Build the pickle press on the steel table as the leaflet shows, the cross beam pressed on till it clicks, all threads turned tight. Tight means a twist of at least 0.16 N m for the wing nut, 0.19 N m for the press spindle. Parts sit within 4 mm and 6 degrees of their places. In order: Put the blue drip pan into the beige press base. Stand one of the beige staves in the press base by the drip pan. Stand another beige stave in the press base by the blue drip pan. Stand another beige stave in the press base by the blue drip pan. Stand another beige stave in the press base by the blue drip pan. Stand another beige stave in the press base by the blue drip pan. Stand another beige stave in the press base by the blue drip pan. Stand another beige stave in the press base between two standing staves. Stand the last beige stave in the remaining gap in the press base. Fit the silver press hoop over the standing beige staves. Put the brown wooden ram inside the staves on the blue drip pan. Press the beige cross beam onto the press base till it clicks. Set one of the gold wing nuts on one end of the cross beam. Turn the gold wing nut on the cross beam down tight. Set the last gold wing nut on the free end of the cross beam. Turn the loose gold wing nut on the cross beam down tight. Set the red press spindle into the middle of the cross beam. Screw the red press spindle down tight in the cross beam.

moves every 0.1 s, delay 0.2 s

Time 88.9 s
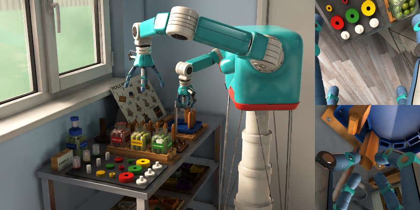C516 R533650782506598521406499533030t500478623i521500623m500522623r478500623e585587817 L483594654501600500505500600126t500573623i573500623m500427623r427500623e517528591

R473499484498466500500
R473499483497465500500
R473499482497465499500
R474499482498465499500
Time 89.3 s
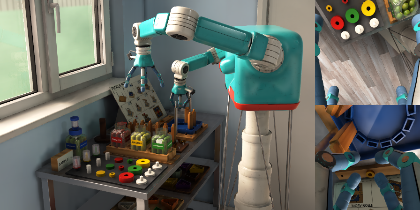C516 R521649775497598518401499486031t500478623i522500623m500523623r478500623e577589814 L483594654501600500505500600126t500573623i573500623m500427623r427500623e517528591

R475499481497465499500
R476499481497465499500
R477498479498465499500
R478498479499465498500
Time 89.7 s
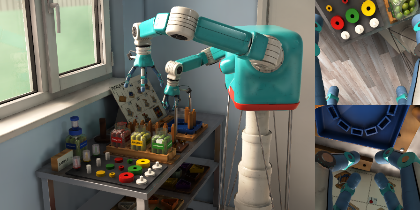C516 R510649767490599511422499438031t500478623i522500623m500523623r478500623e568589810 L483594654501600500505500600126t500573623i573500623m500427623r427500623e517528591

R479499478499465498500
R479499477499465498500
R480499476499465497500
R481499475499465497500
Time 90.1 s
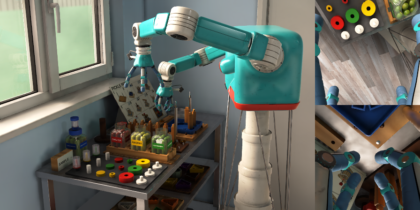C516 R500649757489599504464500407031t500478623i522500623m500523623r478500623e558589805 L483594654501600500505500600126t500573623i573500623m500427623r427500623e517528591

R482499474499465497500
R482498474500465498500
R483498473501465498500
R485499472501465498500
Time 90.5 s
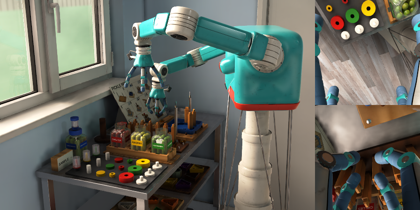C516 R491649746493600498516500401031t500478623i522500623m500523623r478500623e547589797 L483594654501600500505500600126t500573623i573500623m500427623r427500623e517528591

R485499471501464498500
R486498471501465498500
R487498471502465498500
R490498473502469499500
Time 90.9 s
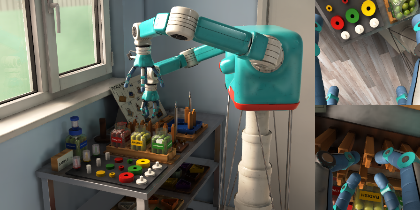C516 R484649733498600498564500423031t500478623i522500623m500523623r478500623e537588785 L483594654501600500505500600126t500573623i573500623m500427623r427500623e517528591

R492498477501474499500
R495499483501481499500
R497499489501488500500
R499498494500494500500
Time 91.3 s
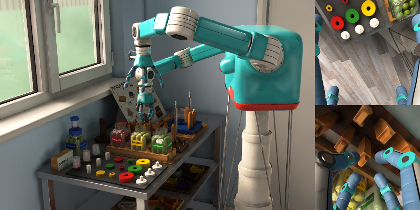C516 R480649723500600500589500454031t500478623i522500623m500523623r478500623e531586775 L483594654501600500505500600126t500573623i573500623m500427623r427500623e517528591

hold
hold
hold
hold
R501506500
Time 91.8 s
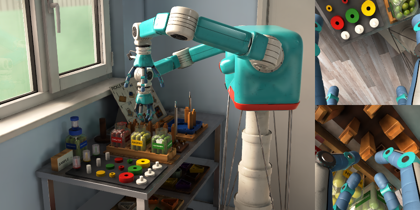C516 R480649721500600500591500459031t500478623i522500623m500523623r478500623e530586774 L483594654501600500505500600126t500573623i573500623m500427623r427500623e517528591

R500513501500500501500
R500517500
R500518500
R501515500
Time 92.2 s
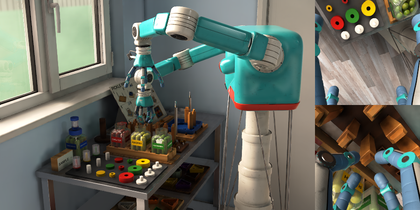C516 R480654722500600500591500459031t500478623i522500623m500523623r478500623e530588773 L483594654501600500505500600126t500573623i573500623m500427623r427500623e517528591

R501510501500501501500t500503500i497500500m500495500r504500500
R501505500t500504500i496500500
R501501500t500504500i496500500m500494499r505500500
Rt500504500i496500500m500495499r505500500
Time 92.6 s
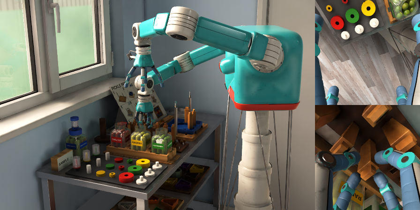C516 R480660722499600500591501458026t500480623i520500623m500520624r480500623e531591772 L483594654501600500505500600126t500573623i573500623m500427623r427500623e517528591

Rt500502499i496500498m500495498r505500498
Rt500511494i482500490m500482490r518500490
Rt500520487i469500479m500471479r530500478
R501498500t500522484i464500472m500468473r535500471
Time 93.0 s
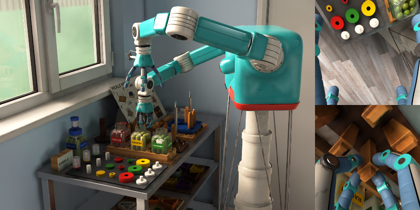C516 R480660722499600500591501458013t500486621i517500622m500513621r484500622e531591772 L483594654501600500505500600126t500573623i573500623m500427623r427500623e517528591

R501497500t500522483i462500467m500466469r537500467
R501492500
R500485500t500522484r537500468
R500481500
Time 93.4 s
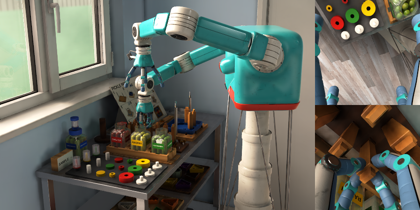C516 R480659722499600500591501458009t500488619i516500621m500511620r485500621e531591772 L483594654501600500505500600126t500573623i573500623m500427623r427500623e517528591

R501479501
R501471501
R501460503500502500500
R501451511500506500500
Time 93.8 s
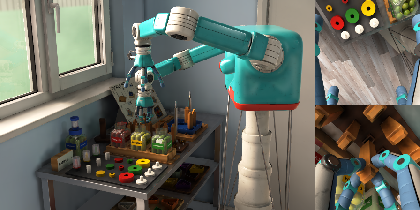C516 R480650722499600500591501458009t500488619i516500621m500511620r485500621e530586774 L483594654501600500505500600126t500573623i573500623m500427623r427500623e517528591

R502451521500511499500e502474521
R504461536500520498500
R507475547499528498500
R514494549498532499500
